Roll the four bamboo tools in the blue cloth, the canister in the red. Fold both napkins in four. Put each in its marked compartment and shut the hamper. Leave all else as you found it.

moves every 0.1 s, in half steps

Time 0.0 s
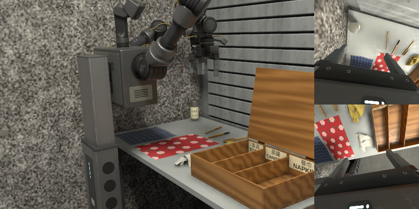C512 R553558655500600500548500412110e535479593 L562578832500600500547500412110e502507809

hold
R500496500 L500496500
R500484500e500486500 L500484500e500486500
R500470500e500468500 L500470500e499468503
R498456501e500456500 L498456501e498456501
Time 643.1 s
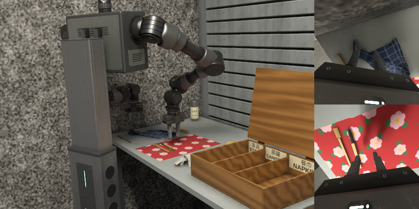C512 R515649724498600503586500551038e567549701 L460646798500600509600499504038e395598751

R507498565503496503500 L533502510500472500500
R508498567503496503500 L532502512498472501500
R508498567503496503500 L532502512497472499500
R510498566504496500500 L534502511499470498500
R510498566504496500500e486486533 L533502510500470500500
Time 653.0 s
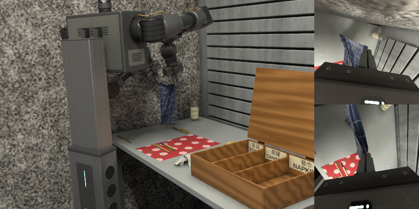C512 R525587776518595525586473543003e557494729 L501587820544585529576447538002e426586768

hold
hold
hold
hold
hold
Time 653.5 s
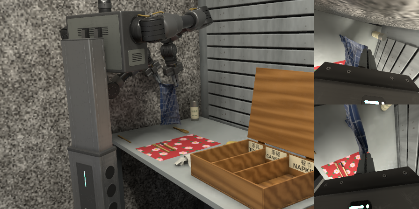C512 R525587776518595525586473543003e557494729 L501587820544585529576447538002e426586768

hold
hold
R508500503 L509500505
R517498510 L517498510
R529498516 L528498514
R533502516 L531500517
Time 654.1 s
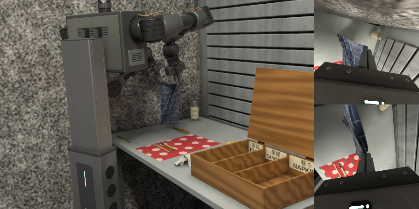C512 R529587778518595525586473543003e559494728 L505587822544585529576447538002e429584769

R523514512499500503500 L523512512498500501500
R509526505 L509524505499500503500
R489528494499500503500 L489528494499500503500
R472524486499500503500 L475524487497500503500
R463520481 L466520482497500503500
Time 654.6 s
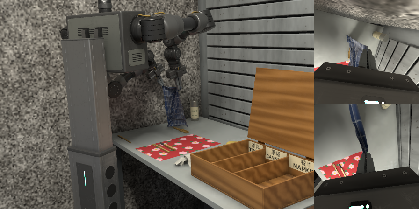C512 R528593777516596524587475543003e560498728 L504593822542587527577450539002e430584767

R465520481499500503500 L465520481498500505500
R468520482 L466522482498500505500
R468522482497500503500e486510513 L468524482496500506500
R466524482497498503500 L468524482496498506500
R467524484498498505500 L468524482498498505500
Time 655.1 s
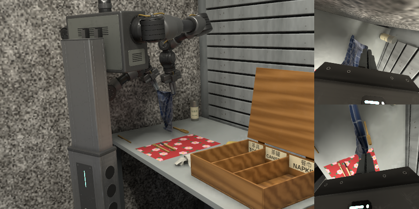C512 R520598773513597522587478544003e557502731 L497598817538589526579454540002e422589766

R469526483 L469526483498500505500
R470528483497500503500 L469528483496500506500
R472530482497500503500 L473528484496500506500
R474530485498500505500 L474530485496500506500
R472532486498500505500 L473532488497500508500
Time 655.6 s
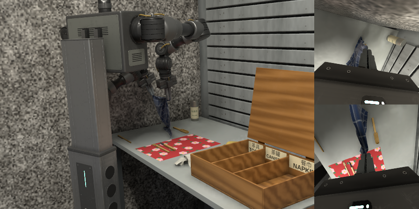C512 R512606768509597520588482544003e554509732 L488606813533592523582460542002e415592763

R472532486498498505500 L472532486495500509500
R471530484498498505500 L474530485496500506500
R474530485498500505500 L473530484496500506500
R473532484498500505500 L471532484497500508500
R474530485498500505500 L472532486497500508500
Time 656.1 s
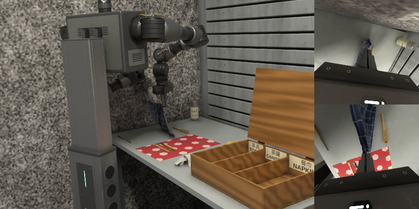C512 R505615764505598518588487546003e552517733 L481614809527594520584467543002e409594760

R472530486498498505500 L472532486496498506500
R472530486497498503500e485524507 L474530485496498506500
R473532484497500503500e485522507 L473530484494500507500
R474530485498500505500 L473530484495500509500
R472530486496500506500 L472532486497500508500
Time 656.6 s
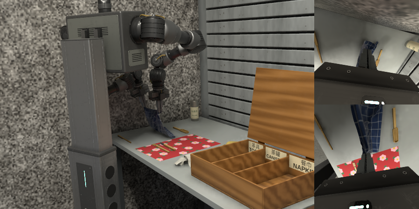C512 R498622761501599516588491546003e549524734 L475621805521596517585473545002e403596757

R474532485 L472532486497500508500
R473532484498500505500 L474532485496500506500
R474530485498498505500 L474532485496500506500
R474530485498498505500 L474532485497500508500
R474532485 L474530485495500509500
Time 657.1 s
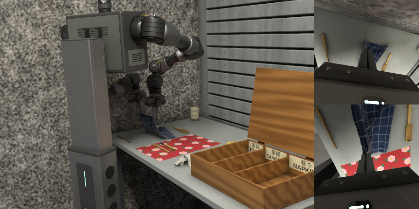C512 R491631757496599514588497547003e546532734 L467631801514598514587481546002e398597754

R474532485498500505500 L474532485495498509500
R472532486 L474532485494498507500
R474532485497500503500 L474532485497500508500
R474532485497500503500 L474532485497500508500
R474532485498500505500 L472532486497500508500
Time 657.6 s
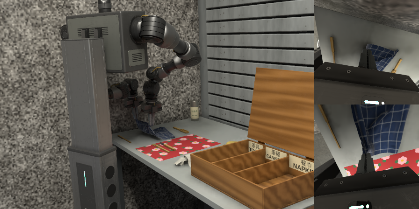C512 R484639753493599512588501547003e542540733 L460639798507599510588489547002e394598751

R474532485498498505500e485526496 L474532485494500507500
R474532485e484524498 L474532485495500509500
R474530485498500505500e483524497 L474530485497500508500
R474532485 L472532486497500508500
R474530485498500505500 L474532485496498506500
